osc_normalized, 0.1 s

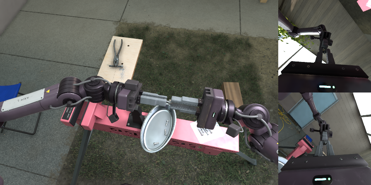R 450 -147 370, 0 100 0, 49 0 87, 12. L 450 -110 370, 0 -100 0, 79 0 -61, 12. Camera 191 -131 878, 47 16 -87, 22 -97 -6

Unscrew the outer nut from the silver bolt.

[0.000, 0.000, 0.000, -0.002, -0.357, 0.004, 1.00, 0.000, 0.008, 0.002, 0.004, 0.357, -0.001, 0.99]
